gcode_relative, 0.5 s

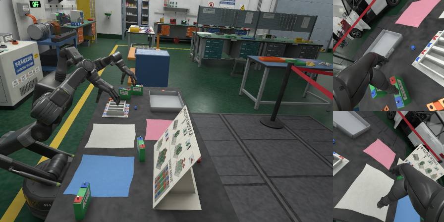R 447 -233 1005, 0 0 -100, 100 0 0, 96, tips 15 -12 123, 21 106 124, 4 106 125, -13 107 122, -28 104 102. L 514 260 943, 0 0 -100, -95 31 0, 92, tips 15 7 124, 21 -100 126, 4 -100 126, -12 -100 122, -28 -100 105. Base. Camera 675 -1367 1513, 9 90 -44, 100 -6 8

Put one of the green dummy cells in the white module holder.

T2 G91 G1 X0.0 Y0.0 Z0.0 A0.0 B0.0 C0.0 S96.0
T2 M100 (thumb) -0.1 3.4 -0.6
T2 M100 (index) -0.1 -1.0 -0.2
T2 M100 (middle) 0.0 -4.5 -0.1
T2 M100 (ring) 0.0 -5.2 0.1
T2 M100 (little) -0.1 -4.7 -2.7
